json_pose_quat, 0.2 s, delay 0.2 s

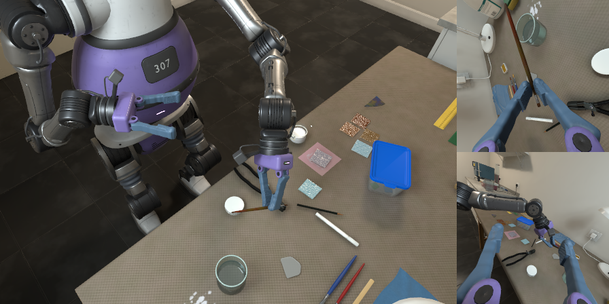R 405 -126 292, 67 74 -7, 74 -67 1, 100. L 657 -55 137, 47 -46 -76, -84 2 -54, 5. Camera 871 -386 797, -47 43 -78, 68 74 0
{"right": {"position": [0.405, -0.126, 0.292], "rotation": [0.273, -0.667, -0.300, -0.625], "gripper": 0.100}, "left": {"position": [0.657, -0.055, 0.137], "rotation": [0.033, -0.609, 0.713, -0.348], "gripper": 0.005}}

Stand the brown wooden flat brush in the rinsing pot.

{"right": {"position": [0.405, -0.126, 0.293]}, "left": {"position": [0.678, -0.145, 0.141], "rotation": [-0.068, -0.704, 0.541, -0.454], "gripper": 0.006}}
